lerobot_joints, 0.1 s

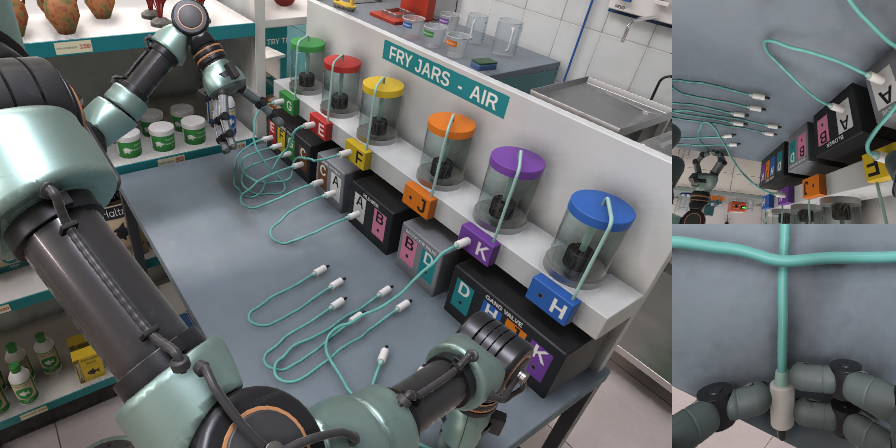R joints -8 59 82 61 -78 -27, 385 -574 850, 1 1 -100, 94 35 2, 10, tips 0 -15 130, 12 11 131, -12 12 131. L joints 32 -8 95 37 -113 -149, 558 37 1069, 9 -66 -75, 99 14 0, 126, tips 0 75 146, 12 -74 146, -12 -74 147. Torso joints 779. Base. Camera -28 -668 1516, 63 51 -59, 67 -74 7
{"right_j1.pos": -7.7, "right_j2.pos": 59.3, "right_j3.pos": 82.4, "right_j4.pos": 60.8, "right_j5.pos": -77.6, "right_j6.pos": -27.5, "right_grip.pos": 8, "right_thumb_x.pos": 0.0, "right_thumb_y.pos": -15.4, "right_thumb_z.pos": 129.6, "right_index_x.pos": 11.5, "right_index_y.pos": 11.0, "right_index_z.pos": 131.0, "right_middle_x.pos": -11.5, "right_middle_y.pos": 12.0, "right_middle_z.pos": 131.1, "left_j1.pos": 32.5, "left_j2.pos": -8.0, "left_j3.pos": 95.0, "left_j4.pos": 37.2, "left_j5.pos": -112.9, "left_j6.pos": -148.9, "left_grip.pos": 100, "left_thumb_x.pos": 0.0, "left_thumb_y.pos": 75.3, "left_thumb_z.pos": 145.5, "left_index_x.pos": 11.5, "left_index_y.pos": -73.8, "left_index_z.pos": 146.5, "left_middle_x.pos": -11.5, "left_middle_y.pos": -73.7, "left_middle_z.pos": 146.9, "t1.pos": 779.5, "forward.pos": 0.0, "left.pos": 0.0, "turn_left.pos": 0.0}

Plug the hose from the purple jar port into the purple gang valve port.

{"right_j1.pos": -7.6, "right_j2.pos": 59.1, "right_j3.pos": 82.3, "right_j4.pos": 60.7, "right_j5.pos": -77.6, "right_j6.pos": -27.6, "right_grip.pos": 0, "right_thumb_x.pos": 0.0, "right_thumb_y.pos": -13.4, "right_thumb_z.pos": 127.6, "right_index_x.pos": 11.5, "right_index_y.pos": 9.0, "right_index_z.pos": 129.0, "right_middle_x.pos": -11.5, "right_middle_y.pos": 9.0, "right_middle_z.pos": 129.1, "left_j1.pos": 32.5, "left_j2.pos": -8.0, "left_j3.pos": 95.0, "left_j4.pos": 37.2, "left_j5.pos": -112.9, "left_j6.pos": -148.9, "left_grip.pos": 100, "left_thumb_x.pos": 0.0, "left_thumb_y.pos": 75.6, "left_thumb_z.pos": 145.8, "left_index_x.pos": 11.5, "left_index_y.pos": -74.4, "left_index_z.pos": 146.8, "left_middle_x.pos": -11.5, "left_middle_y.pos": -74.0, "left_middle_z.pos": 146.8, "t1.pos": 779.4, "forward.pos": 0.1, "left.pos": -0.1, "turn_left.pos": 0.0}
